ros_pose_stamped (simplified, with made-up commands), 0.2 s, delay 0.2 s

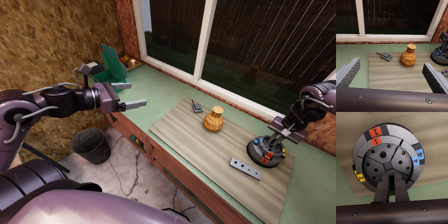R 588 -307 99, -1 0 -100, 46 89 -1, 9. L 420 271 336, 79 -53 -31, -55 -84 4, 110. Base. Camera 128 30 633, 63 25 -74, 37 -93 0
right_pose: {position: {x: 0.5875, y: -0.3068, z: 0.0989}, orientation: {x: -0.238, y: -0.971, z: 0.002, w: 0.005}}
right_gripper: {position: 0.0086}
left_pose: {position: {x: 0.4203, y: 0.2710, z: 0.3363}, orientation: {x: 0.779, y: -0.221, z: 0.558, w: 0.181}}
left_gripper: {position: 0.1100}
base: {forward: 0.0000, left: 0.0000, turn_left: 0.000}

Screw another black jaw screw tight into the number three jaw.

right_pose: {position: {x: 0.5880, y: -0.3066, z: 0.0992}, orientation: {x: -0.319, y: -0.948, z: 0.002, w: 0.007}}
right_gripper: {position: 0.0001}
left_pose: {position: {x: 0.4206, y: 0.2710, z: 0.3370}, orientation: {x: 0.779, y: -0.221, z: 0.558, w: 0.180}}
base: {forward: 0.0000, left: -0.0001, turn_left: 0.000}
